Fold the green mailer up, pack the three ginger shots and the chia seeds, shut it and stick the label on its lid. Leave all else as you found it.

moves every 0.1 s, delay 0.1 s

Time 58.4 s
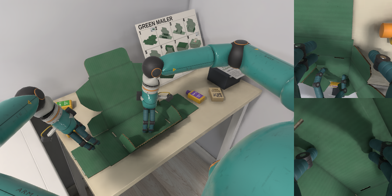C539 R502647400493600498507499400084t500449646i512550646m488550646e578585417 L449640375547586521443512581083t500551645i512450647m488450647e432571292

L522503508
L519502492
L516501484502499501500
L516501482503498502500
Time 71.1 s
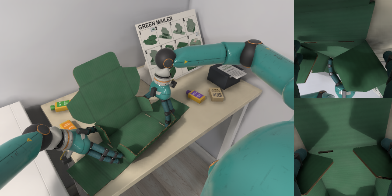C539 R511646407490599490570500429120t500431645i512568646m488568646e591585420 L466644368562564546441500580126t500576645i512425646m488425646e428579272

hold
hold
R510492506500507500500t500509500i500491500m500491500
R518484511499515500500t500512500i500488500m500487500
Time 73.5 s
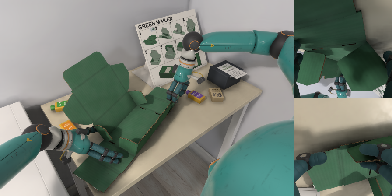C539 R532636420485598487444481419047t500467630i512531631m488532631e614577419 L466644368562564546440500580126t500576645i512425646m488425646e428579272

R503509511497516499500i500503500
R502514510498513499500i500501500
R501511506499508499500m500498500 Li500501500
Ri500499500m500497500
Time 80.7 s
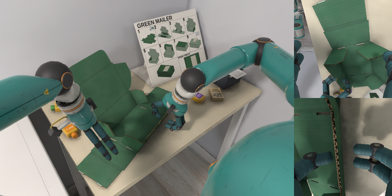C539 R517643394470594519580535451028t500477630i512522631m488522631e599584420 L465617353521596518436500577126t500576645i512426646m488426646e432549272

R498500501498500497500t500503500i500495500m500495500
R498500501i500495500m500495500
R498500501499500498500t500503500i500495500m500495500
R500500501499499498500t500503500i500495500m500495500e497495500
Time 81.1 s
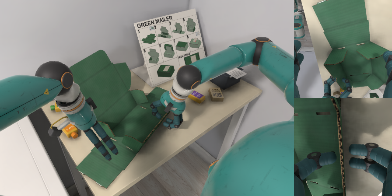C539 R516643395473595516581531450016t500482630i512516631m488516631e597583420 L465617353521596518436500577126t500576645i512426646m488426646e432549272

Rt500504500i500495500m500495500
Rt500504500i500495500m500495500
Rt500504500i500495500m500495500
Rt500504500i500495500m500495500
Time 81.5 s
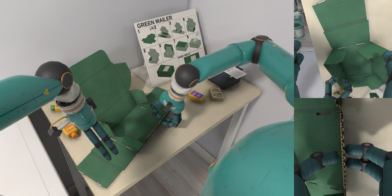C539 R516643395475596515582529451007t500486630i512510631m488510631e596582420 L465617353521596518436500577126t500576645i512426646m488426646e432549272

R500500499500501500500t500505500i500496500m500496500 L501500501500499500500t500494500i500505500m500505500
R501500497500504500500t500500499i500499499m500499499 L504499506499497501500t500487500i500513500m500513500
R502500494500506500500t500504496i500496497m500496497 L507499512497494501500t500487500i500512500m500513500
R503500493500507500500t500509493i500493495m500493495 L508499515497493501500t500490500i500511500m500512500
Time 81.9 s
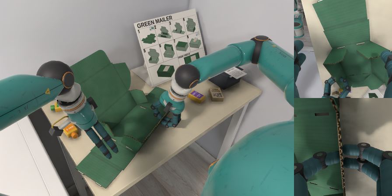C539 R516643395475596516580529448000t500489631i512506631m488507631e596582420 L466617354521596517435500576120t500569645i512432647m488432647e432548274

R503500493500508500500t500512492i500491494m500490494 L509499515497493502500t500493500i500512500m500512500
R502500493500508500500 L509499514497493502500t500495500i500510500m500506500
R502500492500508500500t500511493i500491495 L509499514497493502500t500495500i500505500m500505500
R503500492500507500500 L508499514497493501500t500494500i500503500m500503500
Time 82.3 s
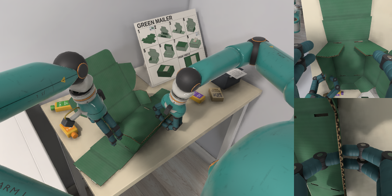C539 R517643392477596519574529440000t500490629i512505630m488505630e594583420 L469617360517597514427502568094t500558645i512447647m488447646e434547283

R503500492500507500500 L509499515497493501500t500501500i500504500m500505500
R503500493500508500500 L509499514497493502500t500488501i500514500m500514500
R502500493500508500500 L509499514497493502500t500497500i500501500m500501500
R502500493500508500500 L508499514497493501500t500487500i500507500m500507500
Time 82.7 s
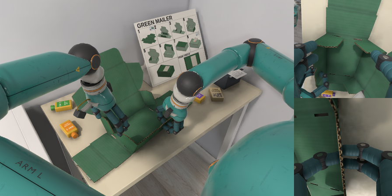C539 R519643388479596521567530432000t500490629i512505630m488505630e591584420 L473616367513598511420504560083t500553646i512453647m488453646e438545292

R502500493500507500500 L508499513497493501500t500502499i500494500m500494500
R502500496 L505500508i500495500e508494511
L502500503e504495504
Le500500500
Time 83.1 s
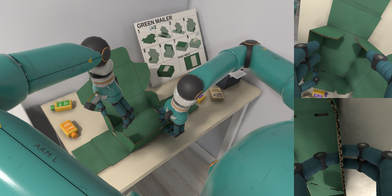C539 R520643386481595523560530426000t500490629i512505630m488505630e588585419 L476616372511599508415505552078t500548646i512453647m488453647e441544300

Lt500501500
hold
L502500502500499500500
R501500501 L510504511499495501500
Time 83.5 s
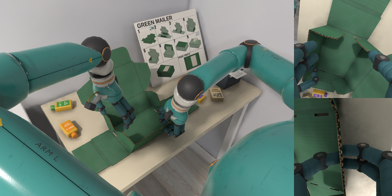C539 R520643386481595523560530426000t500490629i512505630m488505630e588585419 L476616372511599508415505553082t500550645i512451647m488451647e441544300

L518508521498490501500
R502500502 L522509526498488501500
R502500502 L522509526498488501500
L521511525498488501500
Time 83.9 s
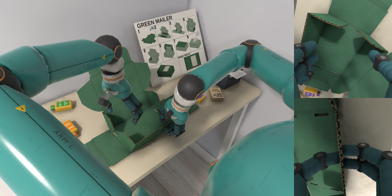C539 R520643386481595523560530426000t500490629i512505630m488505630e589585419 L482619380509599507409505542083t500551645i512451647m488451647e447545309

L518514522498489501500
L513519516499493501500
L509525510500496501500
L504531505
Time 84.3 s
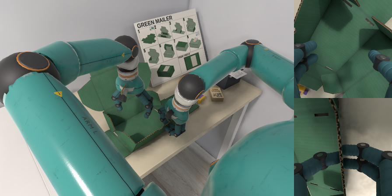C539 R520643386481595523560530426000t500490629i512505630m488505630e589585419 L489623389507600505404505528083t500551645i512451647m488451647e455548321

L501533501
L500535499e500515505
L500533500e502514506
L500524500
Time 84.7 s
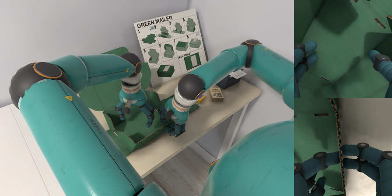C539 R520643386481595523560530426000t500490629i512505630m488505630e589585419 L490639391506600505403505526083t500551645i512451647m488451647e456555325

L501515500
L500511500
L500509500
L500509500
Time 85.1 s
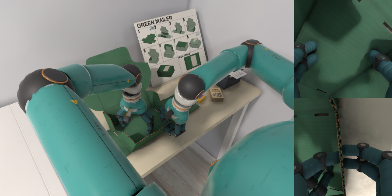C539 R520643386481595523560530426000t500490629i512505630m488505630e589585419 L490646391506600506403504526082t500550645i512451647m488451647e456558326

R500500500 Lt500501501
hold
hold
Rt500509495i500493496m500492496 L500509499i500499500
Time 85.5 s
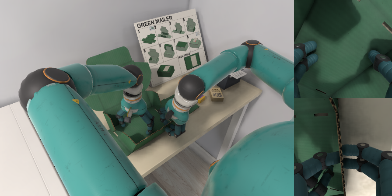C539 R520643386481595523560530426000t500490629i512505630m488505630e589586419 L490647391504600506403503525082t500550645i512450647m488451647e457558327

Rt500503499i500498499m500497499 L499510499499501497500t500502501
Rt500499500i500501500m500501500
R501499502t500498500i500502500m500502500
R508499507t500497499i500503499m500503499
R515500512499501500500t500496499i500504499m500504499
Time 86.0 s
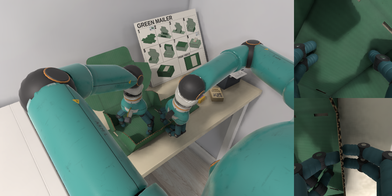C539 R521643386481595523560530426001t500488630i512507631m488507631e590585420 L490647391504600507403502525083t500550645i512450647m488451647e457558327

R515500514497500501500t500488501i500513500m500513500 Lt500503501
R512500513494499502500t500482500i500521500m500520500
R508500512493499503500t500480505i500526508m500526508
R505500512492498503500t500480513i500527516m500527516e529491499 L499510500t500503501
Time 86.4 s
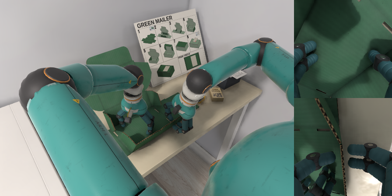C539 R526642391480596520560528425017t500481630i512514630m488515630e601583420 L490647391504600507403502525083t500550645i512450647m488451647e457558327

R504500511491498503500t500476514i500526514m500527514
R504500511491499504500
R504500511491499504500i500508502
R504500511491498503500
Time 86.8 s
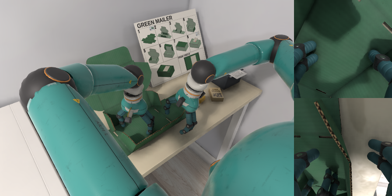C539 R529642395476597508560521423078t500453643i512548646m488548646e612581420 L490647391504600507403502525083t500550646i512450647m488451647e457558327

R503500511491498504500t500499500
R503500511491498504500i500501500 Lt500504500
R504500512491498504500
R504500511491499504500
